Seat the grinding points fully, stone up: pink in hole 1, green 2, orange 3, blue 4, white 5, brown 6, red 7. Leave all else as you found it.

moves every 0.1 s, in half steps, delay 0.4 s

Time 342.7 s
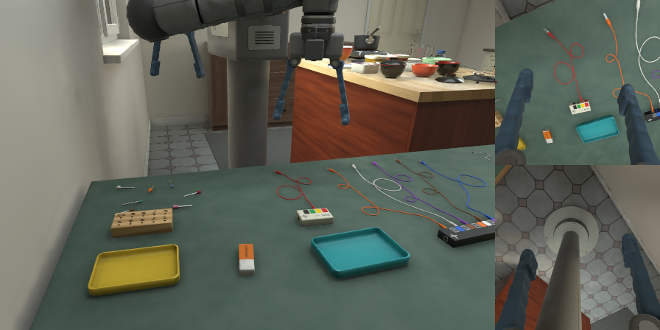C523 R451536490500600500404500528124e401453555 L532548421500600500596500473124e451498435

hold
L502498492499498496500
L507492481496496491500
L515482454491492479500
L525470424486488466500
L534458393479484452500
L540448370470482444500
L544444358463486440500
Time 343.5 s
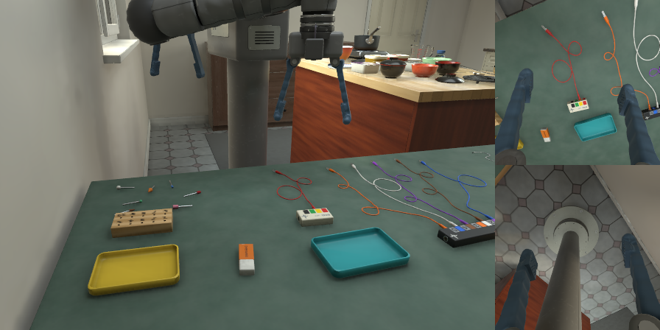C523 R451536490500600500404500528124e401453555 L533548419503600499597497474124e451499436

L544440350459492439460
L545440348459498441460
L545438346458506443460
L547438347460514443460
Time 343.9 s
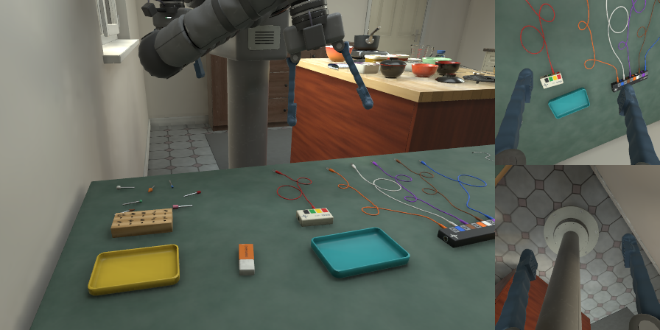C523 R451536490500600500404500528124e401453555 L539540401531594488593468485124e453517442

L547436347463524442460e687580493
L545436346469534441461e693556495
L545436348476546439500
L541438356485554435500
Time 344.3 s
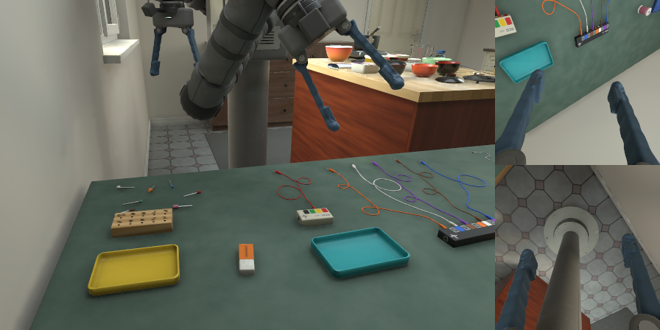C523 R451536490500600500404500528124e401453555 L546530376561574470577436498084e473542444

L536444369496562431500
L528454392505564429500
L521464412511564427500e656500537
L513474435516560426500e651496549
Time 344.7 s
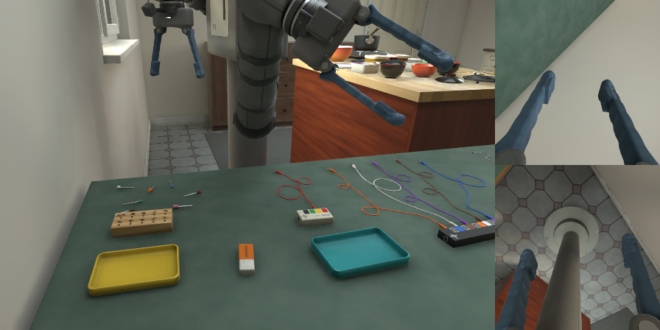C523 R451536490500600500404500528124e401453555 L554520351573544448550413498052e504552442

L507480452519558422500e646488553
L503488470519552420500e640482560
L498492481518550418500
L494498492516544415500
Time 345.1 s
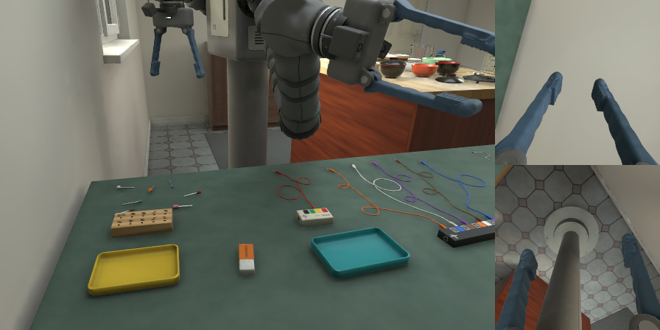C523 R451536490500600500404500528124e401453555 L559513333564518425508402484045e530553445

L489502502513542413500
L485506511509536410500e611454570
L481510518505532409500
L477514525502528408500
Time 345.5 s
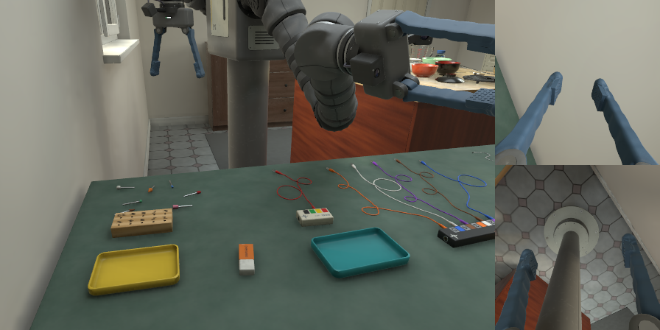C523 R451536490500600500404500528124e401453555 L559512328544503410459412477045e554551454

L474520531498524407500
L471524536496522406500
L468526540492518405500
L465528545487514406500
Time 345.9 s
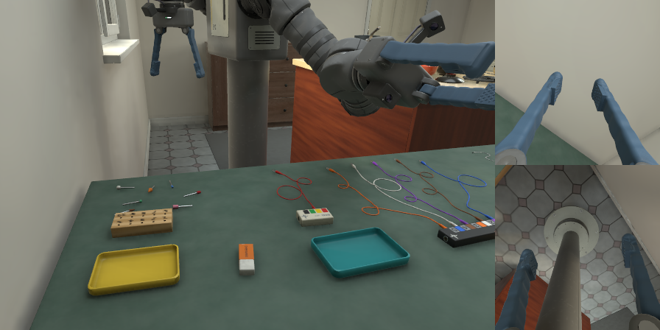C523 R451536490500600500404500528124e401453555 L557514329523490403417446485045e572544465

L462530548484510406500
L459532550482506411500
L460534548484502420500e450560556
L460534546485500426500e464544549
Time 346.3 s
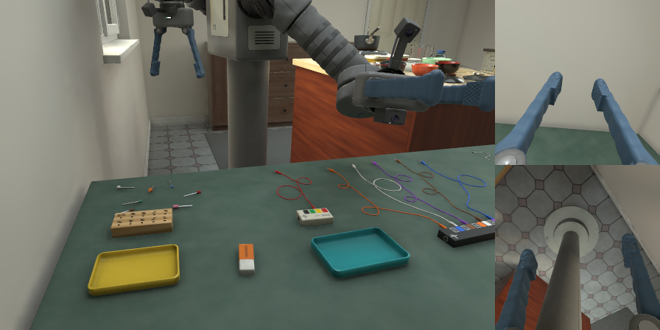C523 R451536490500600500404500528124e401453555 L552517335504480402400497497045e580541475

L458534546484500428500e501506539
L453536550483498426500e528480538
L442538560481498417500e541468536
L434546569480498411500e533472543
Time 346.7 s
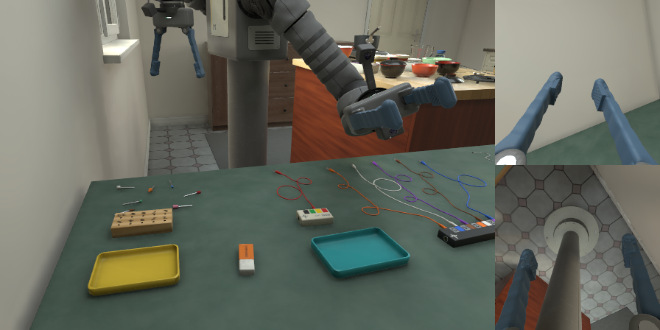C523 R451536490500600500404500528124e401453555 L546523344489473405411546498045e576549485

L427552571483498408500e519486550
L421556574487500406500e505498555
L414560574492502405500e492508560
L408562575498506405500
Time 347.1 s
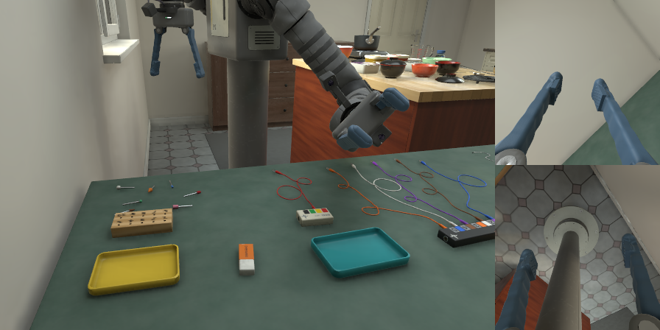C523 R451536490500600500404500528124e401453555 L538529353477471407440579490045e577549492

L402566573506510405500
L396568572516516407500
L395570569525520411500e470520522
L396568564536524418500e488510483
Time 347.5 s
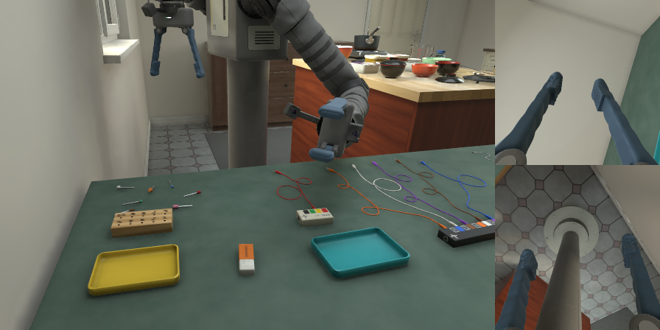C523 R451536490500600500404500528124e401453555 L524539365464481409489598484045e577549501

L402566559545526422500e505502437
L407562552552526428500e517492387
L413558547559524434500e521480336
L416554543563520441500e515462294
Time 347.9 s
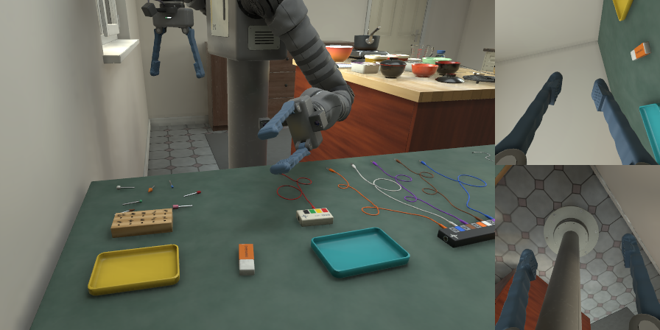C523 R451536490500600500404500528124e401453555 L507550377454511412540591491045e570554510

L421550539567518444500
L426544536568514446500
L431538531570512449500
L436534526569508453500
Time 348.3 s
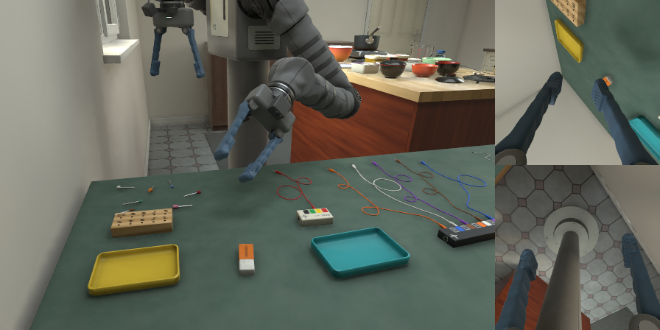C523 R451536490500600500404500528124e401453555 L493559385454548425569572504045e570555496

L441530523567504454500
L448526520562500457500
L457518516554498462500
L471512511542496471500
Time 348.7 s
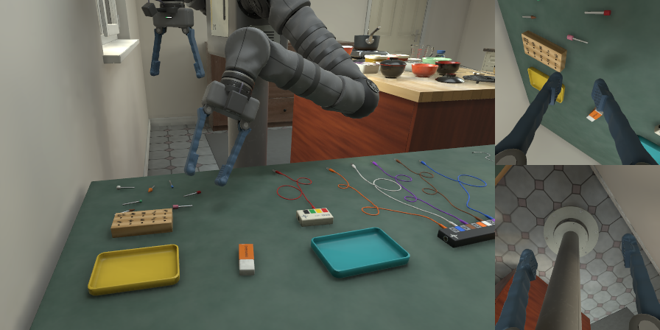C523 R451536490500600500404500528124e401453555 L478568392471586459590539520045e568544458

L482506506529496482500
L491502502516496492500
hold
hold
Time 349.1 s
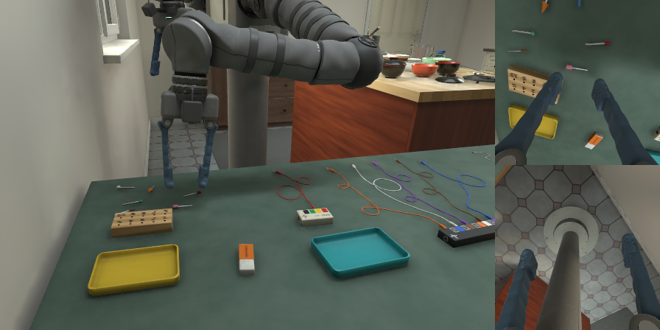C523 R451536490500600500404500528124e401453555 L469573395494599490596508527045e555520426

L498500500502500500500
hold
L500500500
L500504500
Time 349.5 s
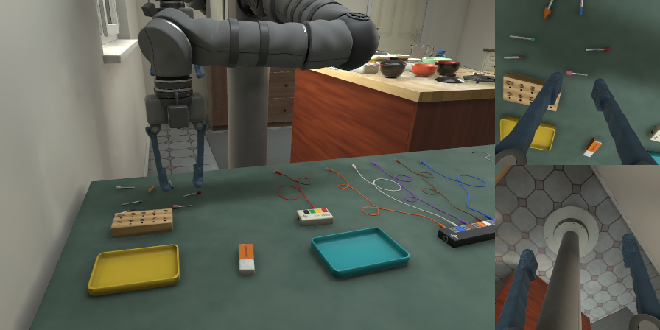C523 R451536490500600500404500527124e401453555 L468573395500600499595500530045e548509419

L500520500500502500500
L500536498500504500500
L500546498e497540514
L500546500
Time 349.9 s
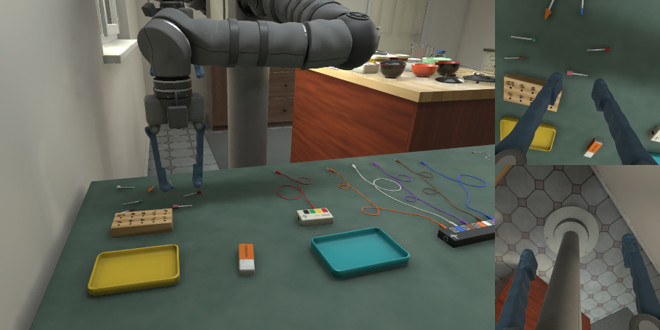C523 R451536490500600500404500528124e401453555 L467573395500600500596500530045e548509418

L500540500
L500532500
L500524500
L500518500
